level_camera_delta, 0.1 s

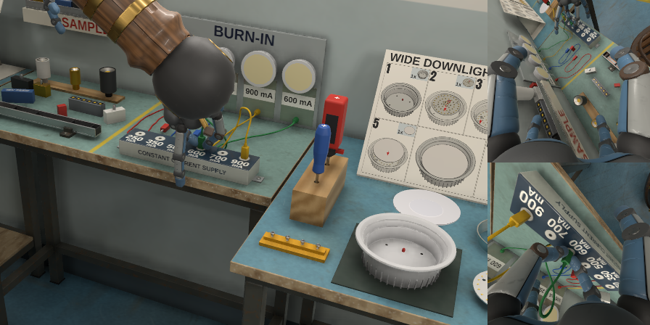R -63 638 1291, 16 90 39, -93 1 36, 8, tips 0 -14 177, 116 0 177, -2 14 177, -115 0 177. L -394 410 1610, 67 67 -32, -40 -4 -92, 195, tips 0 110 179, 110 0 179, 0 -110 179, -110 0 179. Camera 1476, 3 47 88, 100 -6 0

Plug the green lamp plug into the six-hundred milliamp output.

R500502500496500502499t500499500i500500500m500501500r500500500 L500500500500500500500
